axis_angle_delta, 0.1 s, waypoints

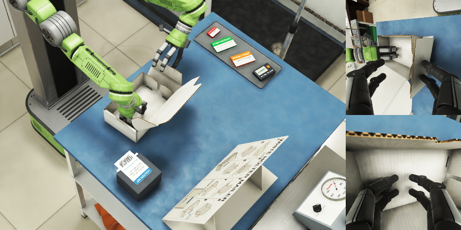R 561 -109 22, -3 30 -95, -10 95 30, 22, tips 19 -18 146, 18 20 146, -18 20 146, -18 -18 146. L 539 70 144, 8 -68 -72, -7 72 -69, 78, tips 18 46 147, 18 -48 147, -18 -48 147, -18 47 147. Base. Camera 1257 -805 1581, -32 43 -84, 73 68 7

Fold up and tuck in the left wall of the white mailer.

right position: -0.4 0.0 -1.7; rotation: 0.77 0.42 -0.47 0.8; gripper: 4.4; thumb: -0.1 -2.2 0.5; index: 0.0 0.0 0.0; middle: 0.0 -0.1 -0.1; ring: 0.0 -1.9 0.4
left position: 0.0 3.1 -0.4; rotation: -1.00 -0.04 -0.01 5.5; gripper: 8.0; thumb: 0.1 0.1 0.0; index: 0.0 0.0 0.0; middle: 0.0 0.0 0.0; ring: 0.0 0.2 0.0
base: 0.0 0.0 0.0
